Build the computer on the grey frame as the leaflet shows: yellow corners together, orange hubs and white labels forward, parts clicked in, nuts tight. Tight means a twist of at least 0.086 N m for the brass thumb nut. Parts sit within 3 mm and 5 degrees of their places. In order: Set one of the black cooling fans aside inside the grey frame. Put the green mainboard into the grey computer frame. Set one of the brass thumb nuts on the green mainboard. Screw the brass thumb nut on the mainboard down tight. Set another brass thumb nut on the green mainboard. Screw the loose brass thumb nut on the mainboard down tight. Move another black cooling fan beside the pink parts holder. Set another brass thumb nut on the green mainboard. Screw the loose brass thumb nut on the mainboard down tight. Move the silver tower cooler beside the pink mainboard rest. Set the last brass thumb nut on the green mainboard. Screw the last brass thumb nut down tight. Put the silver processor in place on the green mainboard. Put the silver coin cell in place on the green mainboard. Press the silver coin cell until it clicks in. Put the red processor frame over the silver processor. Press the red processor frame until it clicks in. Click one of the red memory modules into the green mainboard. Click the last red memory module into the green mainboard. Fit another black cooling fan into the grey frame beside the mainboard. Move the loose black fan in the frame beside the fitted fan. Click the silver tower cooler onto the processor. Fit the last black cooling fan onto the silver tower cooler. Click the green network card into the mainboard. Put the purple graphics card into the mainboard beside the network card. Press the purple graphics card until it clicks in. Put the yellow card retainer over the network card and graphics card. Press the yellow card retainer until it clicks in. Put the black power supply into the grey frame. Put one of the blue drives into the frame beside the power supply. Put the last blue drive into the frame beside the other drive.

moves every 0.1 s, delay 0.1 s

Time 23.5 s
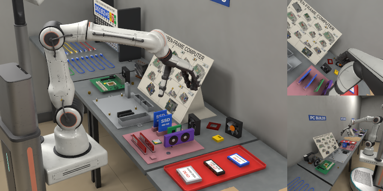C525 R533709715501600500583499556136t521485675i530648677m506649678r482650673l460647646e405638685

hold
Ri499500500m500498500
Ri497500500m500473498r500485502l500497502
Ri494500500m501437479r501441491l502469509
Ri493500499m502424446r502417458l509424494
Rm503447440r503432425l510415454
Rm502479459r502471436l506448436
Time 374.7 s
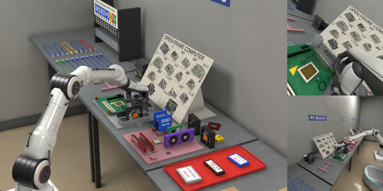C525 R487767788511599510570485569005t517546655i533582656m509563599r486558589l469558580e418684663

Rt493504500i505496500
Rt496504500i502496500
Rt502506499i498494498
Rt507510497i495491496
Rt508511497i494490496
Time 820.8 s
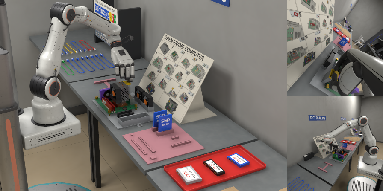C525 R473747825501600497546497411003t525548654i526584656m509562605r486557593l470555584e399639777

hold
R500500499l501500500
R500502499
R500504499
R499505498
R499505498
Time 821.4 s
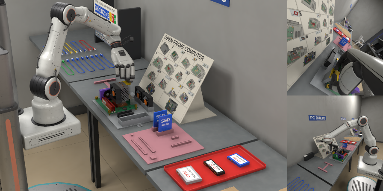C525 R473748825501600497546497411005t525547655i525586656m509562606r486557594l470555585e400639777

R499505498
R499508498
R499510498
R498511498i499502502
R498513498t500502500i500499500m500500499r500500499l500500499
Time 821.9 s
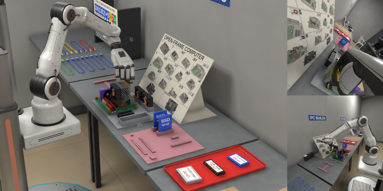C525 R473749825502600498546497411005t525547653i525586655m509562606r486557594l470555585e400639777

R498515498t500505499i500495499m500500496r500500496l500501497
R500500499500500500500t501509498i501492498m500499495l501501496
R500499499499500501500t502513497i502488497m500500495r500500496l501501496
Ri502490496m500500495r500500496l501501496
Ri501494498m500500495r500500496
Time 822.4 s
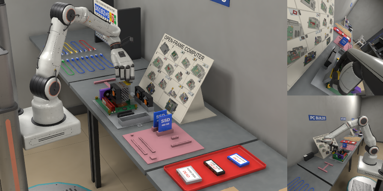C525 R473749825502600498546497411000t525556651i527579653m509561600r486557590l470556581e400639777

Rt500503499m500500496r500501496l500501497
Rm500500496r500501496l500501497
Rt498492504i498507504m500500507r500500506l501498506
Rt498489504i498510504l501498507
Rl500499506
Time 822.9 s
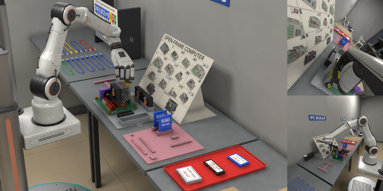C525 R473749825502600497546497411000t526557651i527577653m509561596r486557586l470557578e400640778

Rt500493502i499506502m499500503r500500503l500500503
R499500498t500495502i499504502m499501503
R498496498499500500500i499504502
R499491498t500496502
R500488499t500499500i500501500m500500501
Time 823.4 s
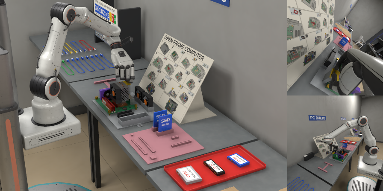C525 R472748825502600497546496411006t524546655i525587657m509562605r486557593l470555585e400639777

R500489499t500501499i500499499
R499493499t500502499
Ri500498500
Rt500501500i500499500
hold
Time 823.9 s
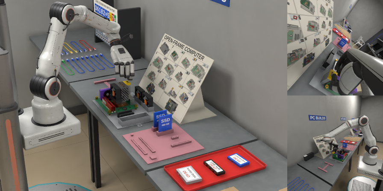C525 R472744825502600497546496411006t524547654i525587657m509562605r486557593l470555585e399639776

hold
Rt500498504i499504506
Rt500484515i497520517
Rt500466522i496543521
Rt498451516i497550511
Rt498455505i500532502
Rt498473498i501517497
